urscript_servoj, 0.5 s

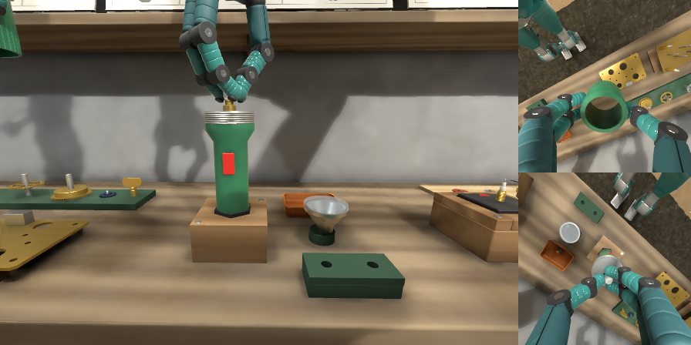R joints 129 40 -72 95 107 -96 -46, 449 27 184, -1 1 -100, -66 75 1, 0, tips 0 -7 145, 12 8 146, -12 8 146. L joints 152 89 -97 118 -58 95 118, 402 239 248, 0 0 -100, 52 85 0, 51, tips 0 34 145, 12 -33 147, -12 -33 147. Torso joints 380. Base. Head 0 14. Camera 188 0 154, 97 0 -24, 0 -100 0
servoj([2.2471, 0.6919, -1.2541, 1.6504, 1.8627, -1.6675, -0.8038]) # right
rq_move(255) # right
set_thumb([0.000, -0.007, 0.145]) # right
set_index([0.012, 0.008, 0.146]) # right
set_middle([-0.012, 0.008, 0.146]) # right
servoj([2.6523, 1.5450, -1.6941, 2.0654, -1.0112, 1.6578, 2.0580]) # left
rq_move(153) # left
set_thumb([0.000, 0.034, 0.145]) # left
set_index([0.012, -0.033, 0.147]) # left
set_middle([-0.012, -0.033, 0.147]) # left
set_torso([0.380])
set_base([0.000, 0.000, 0.0000])
set_head([-0.0010, 0.2436])

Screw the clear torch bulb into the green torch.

servoj([2.3367, 0.7190, -1.3771, 1.6708, 1.9415, -1.5707, 0.3420]) # right
set_thumb([0.000, 0.000, 0.142]) # right
set_index([0.012, 0.004, 0.144]) # right
set_middle([-0.012, 0.002, 0.144]) # right
servoj([2.6498, 1.5454, -1.6956, 2.0669, -1.0124, 1.6553, 2.0577]) # left
rq_move(183) # left
set_thumb([0.000, 0.012, 0.140]) # left
set_index([0.012, -0.015, 0.142]) # left
set_middle([-0.012, -0.016, 0.143]) # left
set_torso([0.381])
set_base([0.000, 0.000, 0.0001])
